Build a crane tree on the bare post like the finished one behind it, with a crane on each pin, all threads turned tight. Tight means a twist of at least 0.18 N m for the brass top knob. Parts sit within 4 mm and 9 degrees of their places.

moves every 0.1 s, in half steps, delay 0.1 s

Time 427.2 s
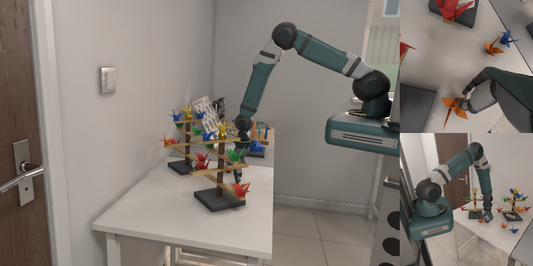C513 R539621541502580440498560580006t515532625i516562625m507543574e574479540

hold
hold
hold
Rt500506500i500496500
hold
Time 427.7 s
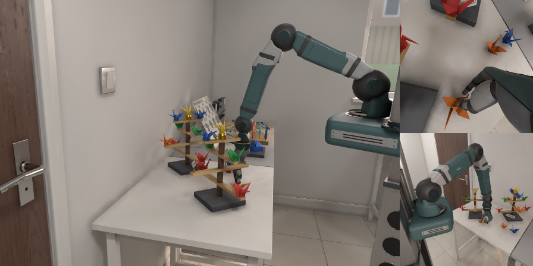C513 R539622541502580440497560580006t515532625i516562625m507543574e573480539

Rt500506499i500496500
Rt500506499i501496500
Rt500505500i501496500
Rt500501499i500498499
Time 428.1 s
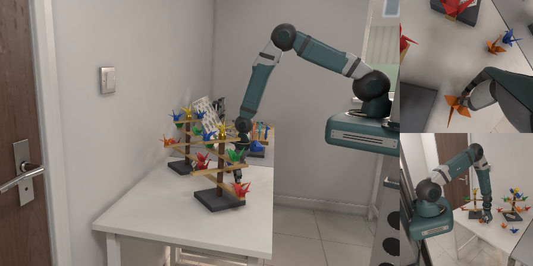C513 R539622541502580440497560580000t515538624i516558626m507543574e573480539

Rt500502499i500498499m500500498
Rm500500497
R500492500t501505499i501496499m500500497
R500480500m500500497
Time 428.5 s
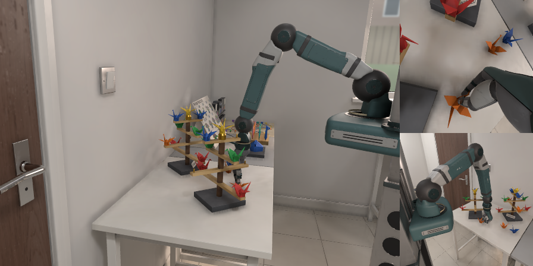C513 R539621541502580440497560580000t515538624i516557625m507544572e573480539

R500472500
R500470500
R502478498
hold
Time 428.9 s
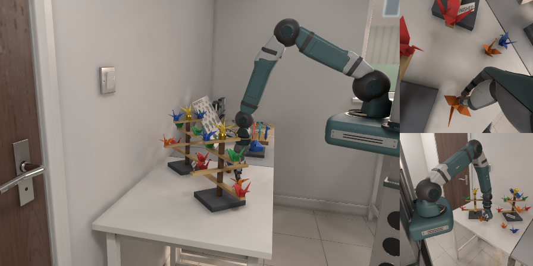C513 R539616541502580440497560580000t515539624i516557625m507544570e575476538

R500498500
hold
hold
R502494502
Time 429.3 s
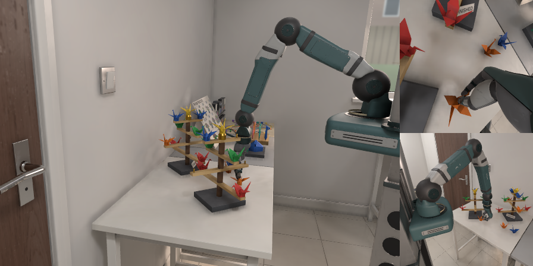C513 R539615541502580440497560580000t515539624i516557625m507544570e575475538

R507488504
R517486508
R528488511500502500500
R540492515500506500500
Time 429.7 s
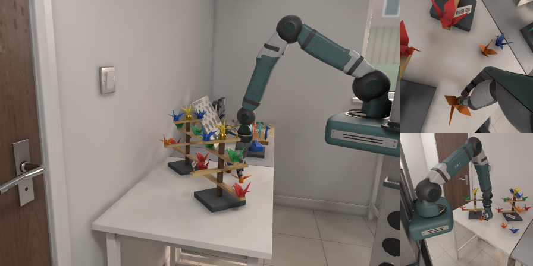C513 R542613542502580440497560580000t515539624i516557625m507544570e577473539

R545496518500506500500
R547498521500506500500
R545498520500506500500
R545498520500508500500
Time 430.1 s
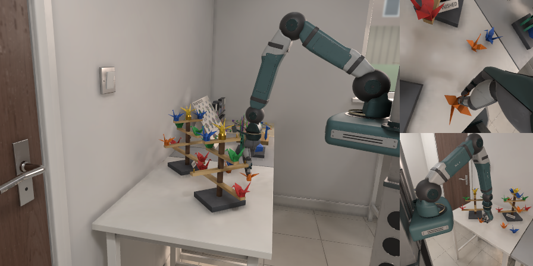C513 R551612546499580440501560580000t515539624i516557625m507544570e581470542

R547500519500508498500
R542506516500506498500
R532514513500506498500
R521520509
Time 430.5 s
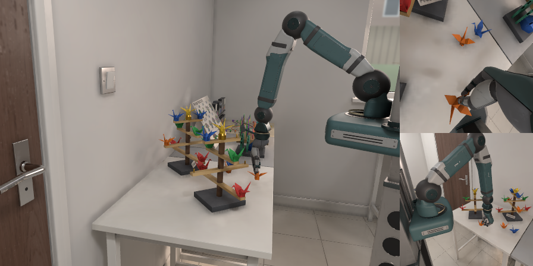C513 R559613549496580440505560580000t515539624i516557625m507544570e584468546

R511522505
R504516501500500500500
hold
hold
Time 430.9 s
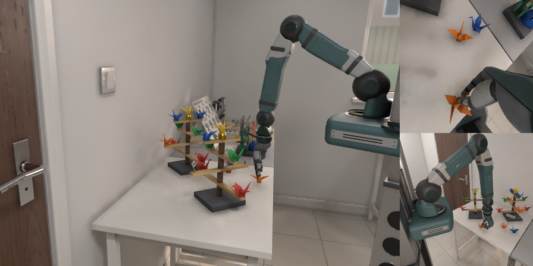C513 R562617550496580440506560580000t515539624i516557625m507544570e583471549

hold
R500506500
R500512500
R500516500
R500516502
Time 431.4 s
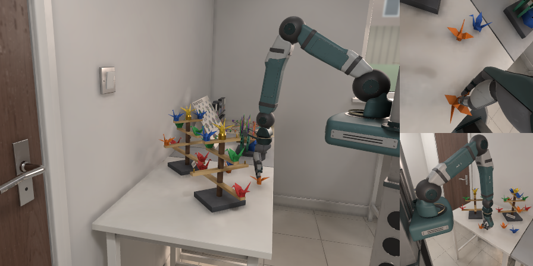C513 R562618550496580440506560580000t515539624i516557625m507544570e582472549

R500516500
R500514500
R500508500
hold
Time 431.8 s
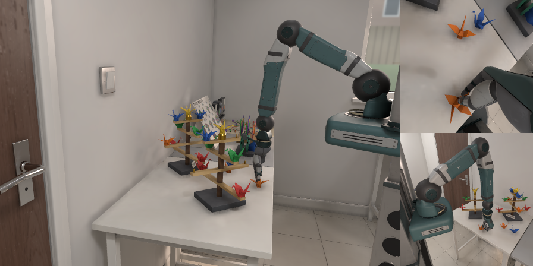C513 R561621550496580440506560580000t515539624i516557625m507544570e581475550

hold
Rt501503499i500497499
Rt500501500i500499500
Rt500499500i500501500
R500498502t500497500i500503500
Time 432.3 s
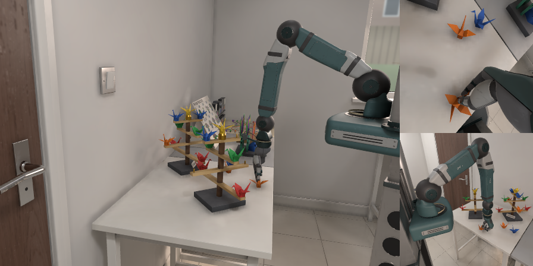C513 R561621550496580440506560580000t516539624i516557625m507544570e580476550

R501492506500502500500t500495500i500505500
R502486511500504500500t500491500i499507500m500500502
R502478517500506500500t500493500i499504500
R503472521500506500500i499502500m500500502
